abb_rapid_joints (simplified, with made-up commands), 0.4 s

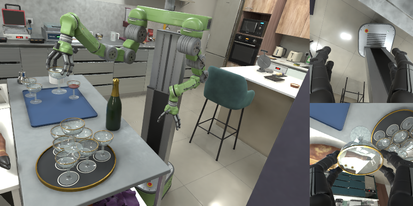R joints 7 29 60 42 125 146 23, 665 -258 374, 34 1 -94, -5 100 0, 82, tips 19 -51 147, 18 47 147, -18 46 147, -18 -49 146. L joints -11 -50 -7 141 148 102 -110, 133 187 5, 0 0 -100, 0 -100 0, 126, tips 18 74 147, 18 -74 147, -18 -74 147, -18 74 147. Torso joints 827. Base. Camera 1354 655 744, -82 -40 -42, -49 86 14
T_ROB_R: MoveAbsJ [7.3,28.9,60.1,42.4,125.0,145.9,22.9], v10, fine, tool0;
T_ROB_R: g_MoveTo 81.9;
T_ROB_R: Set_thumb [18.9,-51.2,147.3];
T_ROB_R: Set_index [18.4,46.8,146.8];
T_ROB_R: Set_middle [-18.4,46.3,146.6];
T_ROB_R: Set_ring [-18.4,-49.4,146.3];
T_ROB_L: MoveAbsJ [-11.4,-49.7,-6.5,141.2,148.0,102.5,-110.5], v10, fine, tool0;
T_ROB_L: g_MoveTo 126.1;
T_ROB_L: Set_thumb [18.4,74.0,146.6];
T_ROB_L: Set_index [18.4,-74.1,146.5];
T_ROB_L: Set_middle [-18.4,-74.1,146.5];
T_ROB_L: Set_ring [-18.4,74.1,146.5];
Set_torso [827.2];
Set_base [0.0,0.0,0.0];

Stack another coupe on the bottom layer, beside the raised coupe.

T_ROB_R: MoveAbsJ [-1.1,45.0,45.2,37.5,132.3,137.9,26.0], v300, fine, tool0;
T_ROB_R: g_MoveTo 67.2;
T_ROB_R: Set_thumb [18.7,-40.7,147.4];
T_ROB_R: Set_index [18.4,26.5,145.4];
T_ROB_R: Set_middle [-18.4,27.4,144.6];
T_ROB_R: Set_ring [-18.4,-24.2,144.1];
T_ROB_L: MoveAbsJ [-11.3,-49.8,-6.6,141.3,148.1,102.3,-110.5], v10, fine, tool0;
